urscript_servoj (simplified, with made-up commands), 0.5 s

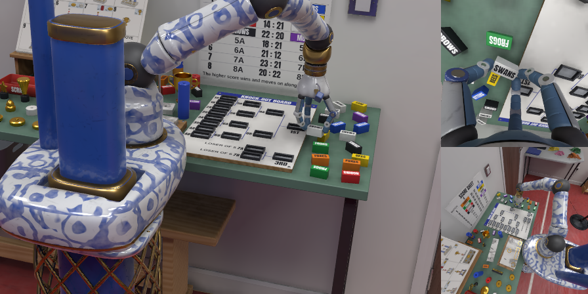R joints -99 -55 -128 92 -50 59 -90, 408 -377 58, 0 0 -100, 22 98 0, 32, tips 0 -46 147, 9 9 146, -9 9 147. Torso joints 583. Base. Camera -1269 -551 764, 88 22 -43, 26 -96 4
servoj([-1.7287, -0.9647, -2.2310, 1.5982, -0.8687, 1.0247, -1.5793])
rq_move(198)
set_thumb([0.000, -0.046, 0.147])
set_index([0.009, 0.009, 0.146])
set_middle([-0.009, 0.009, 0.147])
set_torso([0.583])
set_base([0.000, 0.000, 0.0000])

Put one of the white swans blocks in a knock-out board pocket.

servoj([-1.7991, -0.8812, -2.2368, 1.6940, -0.8048, 0.9856, -0.6440])
rq_move(225)
set_thumb([0.000, -0.034, 0.145])
set_index([0.006, 0.003, 0.145])
set_middle([-0.006, 0.003, 0.145])
